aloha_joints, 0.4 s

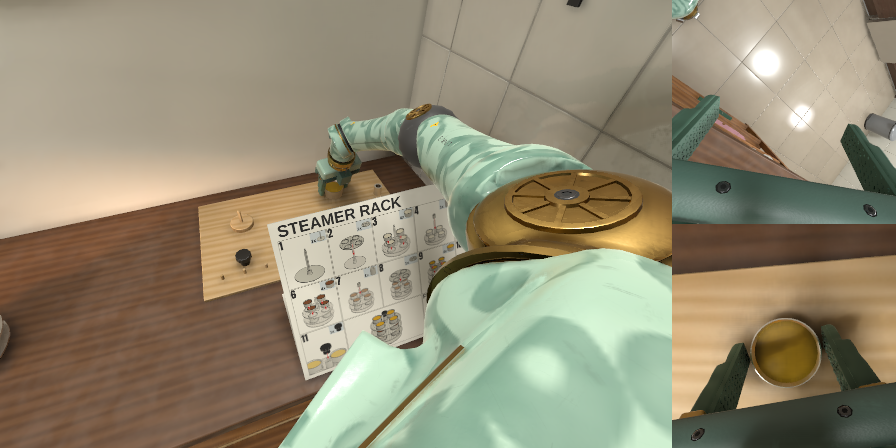R joints 70 56 -101 38 -89 48 -5, 517 -629 36, 30 -15 -94, -43 -90 1, 66. L joints 134 24 -127 114 158 -113 108, 350 208 328, -19 48 -86, 4 88 48, 110. Torso joints 421. Base. Head -53 46. Camera 88 -65 610, 42 -56 -72, -80 -60 0
[2.347, 0.412, -2.224, 1.997, 2.763, -1.972, 1.880, 1.00, 1.218, 0.969, -1.759, 0.669, -1.561, 0.836, -0.087, 0.60, 0.421, 0.000, 0.000, 0.000, -0.933, 0.798]

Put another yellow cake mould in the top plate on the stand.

[2.346, 0.412, -2.224, 1.996, 2.763, -1.972, 1.879, 1.00, 1.218, 0.970, -1.760, 0.672, -1.563, 0.834, -0.082, 0.45, 0.421, 0.000, 0.000, 0.000, -0.933, 0.798]
